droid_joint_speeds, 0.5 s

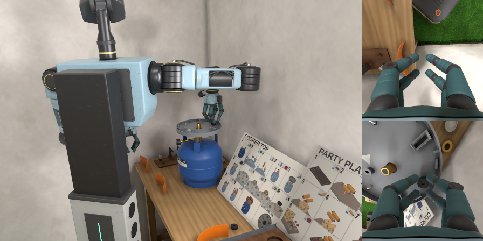R joints 76 71 -83 111 -96 86 -109, 437 -312 1007, 0 0 -100, 85 -52 0, 13, tips 18 -15 131, 19 15 131, -19 15 131, -19 -15 131. L joints 5 6 -26 106 8 -107 -27, 383 116 848, 0 0 -100, -57 82 0, 12, tips 18 14 131, 19 -14 131, -19 -14 131, -19 14 131. Torso joints 788. Base. Camera -959 -549 1466, 91 26 -31, 26 -97 -5

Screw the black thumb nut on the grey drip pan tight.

[-0.06, -0.01, 0.01, -0.02, -0.04, -0.03, -1.53, 0.88, 0.000, 0.000, 0.000, 0.000, 0.000, 0.000, 0.000, 0.000, 0.000, 0.000, 0.000, 0.000, 0.00, 0.00, 0.00, 0.00, 0.00, 0.00, 0.00, 0.90, 0.000, 0.000, 0.000, 0.000, 0.000, 0.000, 0.000, 0.000, 0.000, 0.000, 0.000, 0.000, 0.000, 0.000, 0.000, 0.000]
